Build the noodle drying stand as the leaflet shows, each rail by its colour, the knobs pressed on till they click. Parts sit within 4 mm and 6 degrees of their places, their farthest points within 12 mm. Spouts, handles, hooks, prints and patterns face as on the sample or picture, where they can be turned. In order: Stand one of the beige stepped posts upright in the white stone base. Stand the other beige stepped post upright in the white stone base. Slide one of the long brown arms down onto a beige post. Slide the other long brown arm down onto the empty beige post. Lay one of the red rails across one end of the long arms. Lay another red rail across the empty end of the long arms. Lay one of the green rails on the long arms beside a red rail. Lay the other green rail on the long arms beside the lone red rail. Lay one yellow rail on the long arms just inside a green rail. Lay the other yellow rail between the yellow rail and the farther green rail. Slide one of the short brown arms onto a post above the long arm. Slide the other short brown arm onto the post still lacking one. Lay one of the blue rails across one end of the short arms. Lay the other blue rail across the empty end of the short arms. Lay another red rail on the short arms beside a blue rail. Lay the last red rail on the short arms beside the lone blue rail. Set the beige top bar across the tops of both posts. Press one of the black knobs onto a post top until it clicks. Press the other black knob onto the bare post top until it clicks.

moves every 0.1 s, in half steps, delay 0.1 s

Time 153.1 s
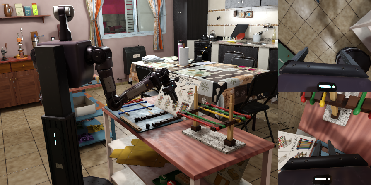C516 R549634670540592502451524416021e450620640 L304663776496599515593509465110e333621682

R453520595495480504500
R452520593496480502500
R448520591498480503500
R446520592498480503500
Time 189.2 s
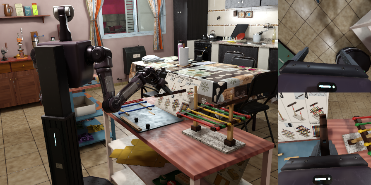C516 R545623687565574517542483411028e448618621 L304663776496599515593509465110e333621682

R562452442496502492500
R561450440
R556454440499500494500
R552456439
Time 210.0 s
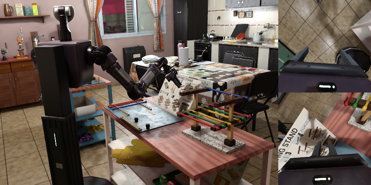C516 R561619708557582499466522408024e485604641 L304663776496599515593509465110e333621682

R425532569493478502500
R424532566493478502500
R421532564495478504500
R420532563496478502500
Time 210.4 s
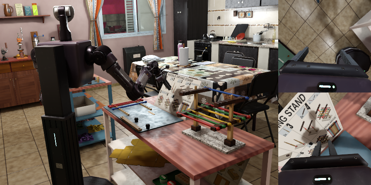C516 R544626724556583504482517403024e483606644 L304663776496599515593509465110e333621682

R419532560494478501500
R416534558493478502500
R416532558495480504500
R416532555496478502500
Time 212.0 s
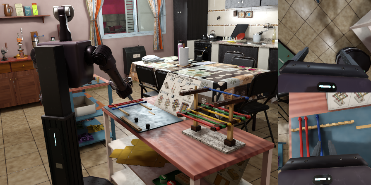C516 R470658770547585523544500410024e464610671 L304663776496599515593509465110e333621682

R484506505
R492502501
hold
R500500497
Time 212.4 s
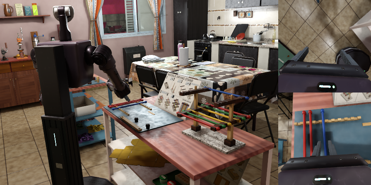C516 R465660772546585525548500412024e461610673 L304663776496599515593508465110e333621682

hold
hold
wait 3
R504498498
R505500496
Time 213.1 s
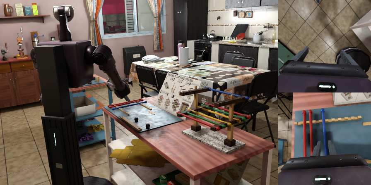C516 R464660772546585525547500412024e461610673 L304663776496599515593508465110e333621682

hold
hold
R501512498500498500500
R501528498
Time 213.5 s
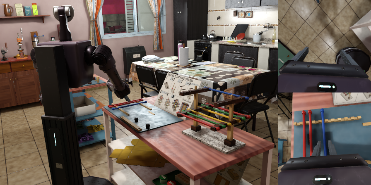C516 R465660772546585525547500412024e461610672 L304663776496599515593508465110e333621682

R500540497
R500542497
R500536497
R500524497
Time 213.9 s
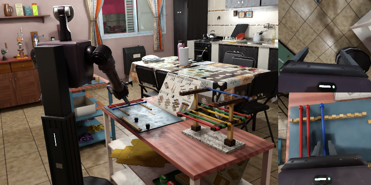C516 R465669772546585525548500412024e458611672 L304663776496599515593508465110e333621682

R500512497
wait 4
R502498497500500500476
hold
R501500498
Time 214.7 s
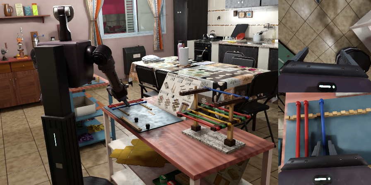C516 R465672772546585525548500412024e456612672 L304663776496599515593508465110e333621682

hold
hold
hold
R501488498
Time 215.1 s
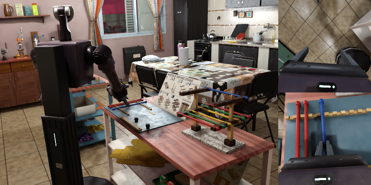C516 R465672772546585525548500412011e456612672 L304663776496599515593508465110e333621682

R501474498
R505454496502500501500
R513438492503502502500
R525434486508504503500
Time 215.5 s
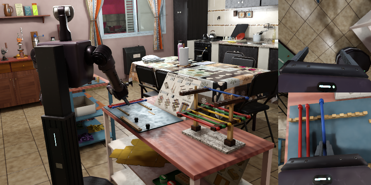C516 R465667772545586525548500412011e459611671 L304663776496599515593508465110e333621682

R537438480512504504500
R548444471516506505500
R556448464519508504500
R561450458520510503500
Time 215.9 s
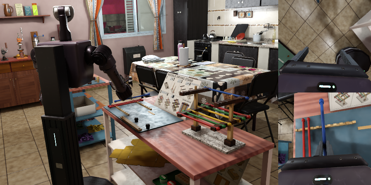C516 R473653768543584531545510411011e465612664 L304663776497599515593508465110e333621682

R567450452522512501500
R573452447520512500500
R577454442518514499500
R576456439518516499500
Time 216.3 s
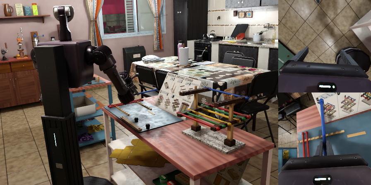C516 R488642758545579541538525411011e469614649 L304663776497599515593508465110e333621682

R576456439517518497500
R578458438515518496500
R579460436514520495500
R578462433512520494500
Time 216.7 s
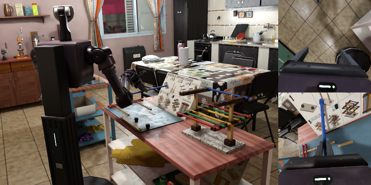C516 R507632742553572545525537411011e464616633 L304663776496599515593509465110e333621682

R577462432511520495500
R575464428508522496500
R573464427508522496500
R571462426506522495500
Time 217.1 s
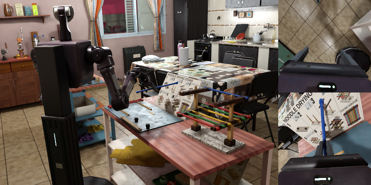C516 R522624729561568541514542411011e460616628 L304663776496599515593509465110e333621682

R568462423505522496500
R568464421505522496500
R564464418505522496500
R561462416504522498500
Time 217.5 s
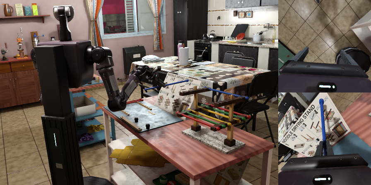C516 R538616712569564534500546411011e455618626 L304663776496599515593509465110e333621682

R558462414504524498500
R553464410502524497500
R550462408501522498500
R546464407503522500500
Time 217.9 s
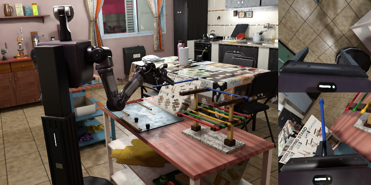C516 R551608693575562523486549414011e454618627 L304663776496599515593509465110e333621682

R542466405503524500500
R539466402502524501500
R536468400502524501500
R531472396502524504500
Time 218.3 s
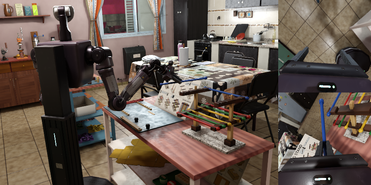C516 R561601672578562511471550419011e456618629 L304663776496599515593509465110e333621682

R528476394502524504500
R525480394502524504500
R521486394502524507500
R516494393502524507500
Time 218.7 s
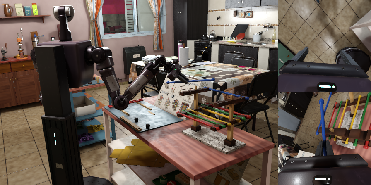C516 R567596649576565498455551427011e461616629 L304663776496599515593509465110e333621682

R513500391504522508500
R510504391503524510500
R507510391503524512500
R505514398505522511500
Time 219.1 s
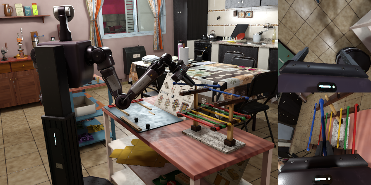C516 R571596622569571485437548439011e467614626 L304663776496599515593509465110e333621682

R502516410506520509500
R500512428502514507500
R498508452501508506500
R498504472500506503500
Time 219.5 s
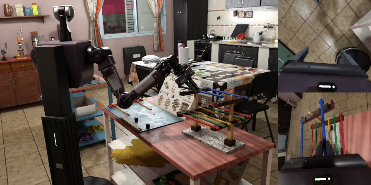C516 R572600605562576480427546449011e469612625 L305663776496599515593509465110e333621682

R497502483
R497500490
hold
hold
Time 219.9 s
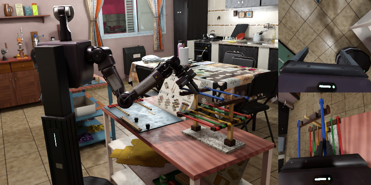C516 R572601601561577478426545451011e470612625 L305663776496599515593509465110e333621682

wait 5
R494498501
hold
hold
hold
R498506496
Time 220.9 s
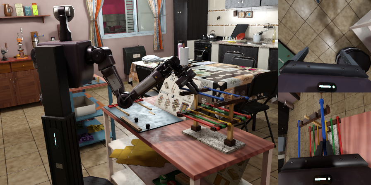C516 R572601601561576478426545451011e469612625 L304663776496599515593509465110e333621682

R496514495500502500500
R495518496
R497516498
R497516498
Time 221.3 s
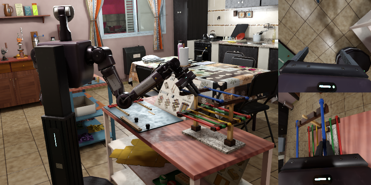C516 R572604601560577478425545451011e468613625 L305663776496599515593509465110e333621682

R497516498
R497516498
R497516498
hold
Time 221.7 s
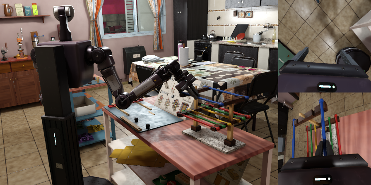C516 R572608601560577478425545451011e466614628 L305663776496599515593509465110e333621682

hold
R496498499
hold
hold
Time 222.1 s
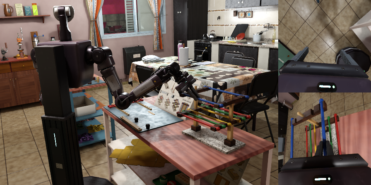C516 R572609601560577478425545451011e466615629 L305663776496599515593509465110e333621682

R498498499500500500510
hold
hold
hold
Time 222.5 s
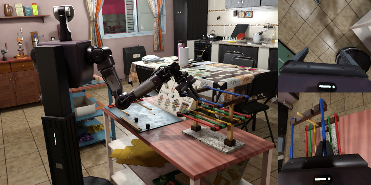C516 R572609601560577478425545451011e466615628 L304663776496599515593509465110e333621682

hold
hold
R496496499
R489486502
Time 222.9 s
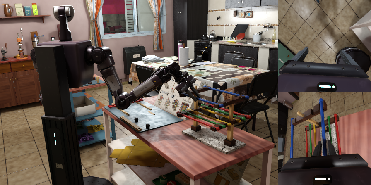C516 R571609601560577478425545451021e466615628 L305663776496599515593509465110e333621682

R480476507
R475468514
R472466524500496497500
R475466551498492496500
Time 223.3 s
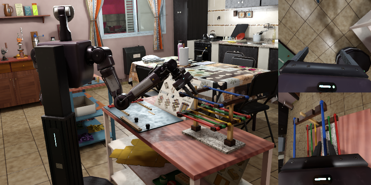C516 R567603604561576478426545450021e464615624 L304663776496599515593509465110e333621682

R478472578497488498500
R478480595497482498500e483500485
R481490605497478498500e485502494
R482500606496478499500e490502493
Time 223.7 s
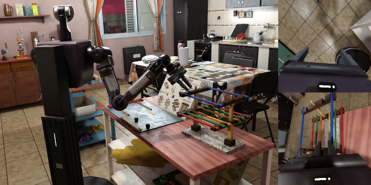C516 R563599622565574483433545442021e461614620 L304663776496599515593509465110e333621682

R481506605497478500500e496500492
R478514605496476502500e499498494
R476520604498476503500
R473524602498478503500
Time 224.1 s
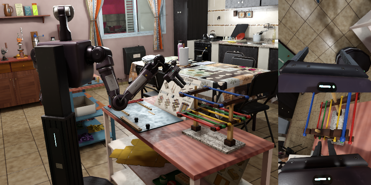C516 R558602648566575493445542428021e460614618 L304663776496599515593509465110e333621682

R470526602496478505500
R465530598498476506500
R462532596498476506500
R459532597496478505500
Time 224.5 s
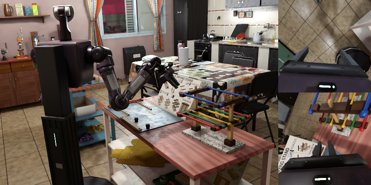C516 R551609671564577502457538418021e461613618 L304663776496599515593509465110e333621682

R457532593495478506500
R453534592497478508500
R450534589497478508500
R448532588495478506500
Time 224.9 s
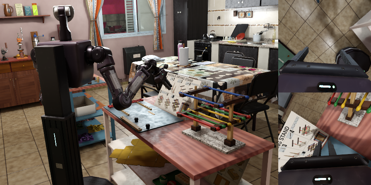C516 R542616689559580508467534412021e464613619 L304663776496599515593509465110e333621682

R444532588495478506500
R442534586495478506500
R442534584495478506500
R438534581495478506500
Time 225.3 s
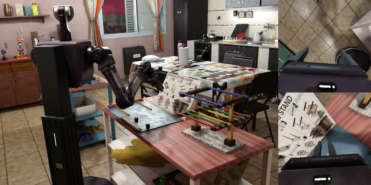C516 R530624709554583514481528406021e468612625 L304663776496599515593509465110e333621682

R434532581495478506500
R433532578495478506500
R432534577494480505500
R430532575495480504500
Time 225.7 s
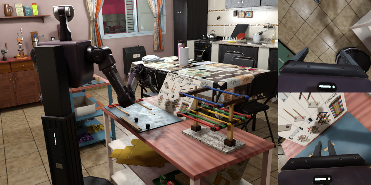C516 R514632730547587518497522403021e471613636 L304663776496599515593509465110e333621682

R431530574495480504500
R429532574492480504500
R427532573492480501500
R427530570493480502500
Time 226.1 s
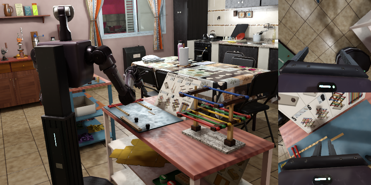C516 R500639745542588520510517402021e470613645 L304663776496599515593509465110e333621682

R425530569493480502500
R424532566493480500500
R424532566493480500500
R424532563493480500500
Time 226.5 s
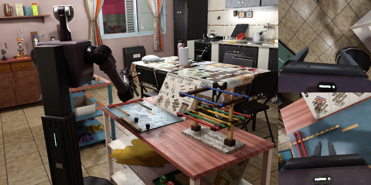C516 R483646760539590520525511404021e468612659 L304663776496599515593509465110e333621682

R422532562493480500500
R426532557494482498500
R430530553494482498500
R437528546494484498500
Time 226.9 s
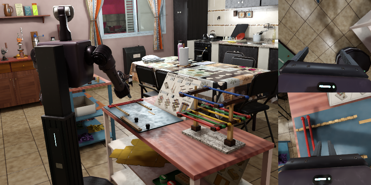C516 R466654774538590520538505408021e461610673 L304663776496599515593509465110e333621682

R445526539495486496500
R459520529497490498500
R473512517500494500500
R484506508500496500500
